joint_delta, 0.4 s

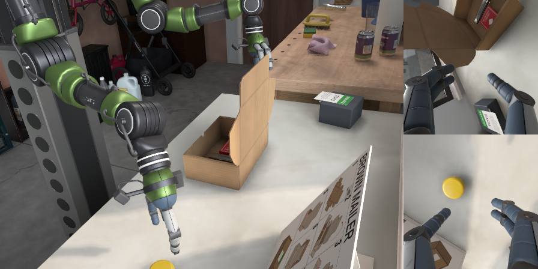R joints 19 12 74 -19 -50 -149, 564 -417 89, -1 0 -100, -74 68 0, 74, tips 0 -46 145, 12 45 147, -12 45 147. L joints 15 11 89 12 -96 -71, 590 224 201, 42 -67 -61, -32 52 -79, 60, tips 0 39 146, 12 -38 147, -12 -38 147. Torso joints 790. Base. Camera 883 -858 607, -39 78 -49, 91 40 -8

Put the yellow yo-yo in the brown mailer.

R554556400493550508501t500500500i500500500m500500500 L501499501500500499501t500500500i500500500m500500500 B500500500
